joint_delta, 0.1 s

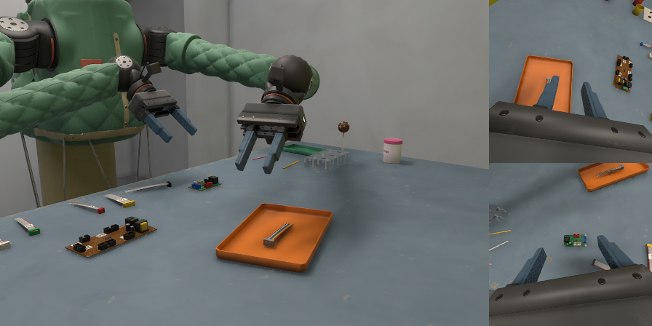R joints 60 45 -68 139 -151 84 64, 644 -64 120, 73 26 -63, 34 -94 0, 90. L joints 79 19 -78 74 93 -46 158, 980 -142 121, 28 -72 -64, -93 -36 -1, 40. Torso joints 573. Camera 1505 -648 303, -71 66 -24, 68 74 0

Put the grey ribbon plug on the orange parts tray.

R499500499499499499500500 L504516496527510506507500 T501
